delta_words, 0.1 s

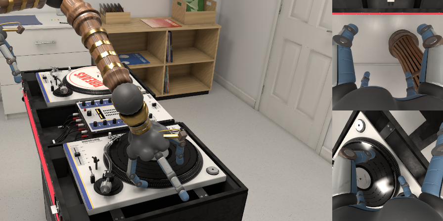R 38 659 886, 38 91 18, -81 42 -42, 106, tips 0 -60 179, 146 0 158, 0 66 180, -146 0 158. L -563 493 1162, 0 100 0, 94 0 -34, 195, tips 0 110 179, 110 0 179, 0 -110 179, -110 0 179. Camera 690, 3 46 89, 100 -8 0

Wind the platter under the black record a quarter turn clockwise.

R left 14 down 2 away 6 tipaway 1 close 4t500500500i500500500m491496500r500500500 L right 1 tipaway 0
